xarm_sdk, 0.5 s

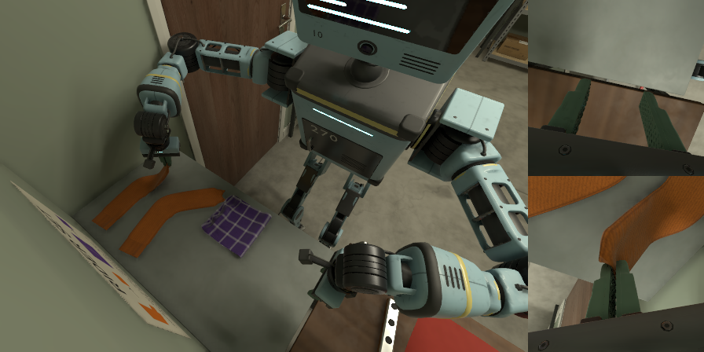R 431 -465 920, -7 -18 -98, 69 -72 8, 3. L 482 156 969, 0 -20 -98, -100 -1 1, 53. Base. Camera 694 129 1617, -48 -34 -81, -59 81 2
right.set_servo_cartesian([430.5, -465.0, 920.2, 175.1, 9.8, 43.0])
right.set_gripper_position(26)
left.set_servo_cartesian([481.9, 156.0, 968.8, 179.7, -11.8, -89.4])
left.set_gripper_position(412)
base.move(0.0, 0.0, 0.0)

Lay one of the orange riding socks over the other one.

right.set_servo_cartesian([493.9, -400.1, 1003.9, 172.6, 1.2, 43.9])
right.set_gripper_position(19)
left.set_servo_cartesian([481.8, 156.0, 967.8, 179.6, -11.8, -89.4])
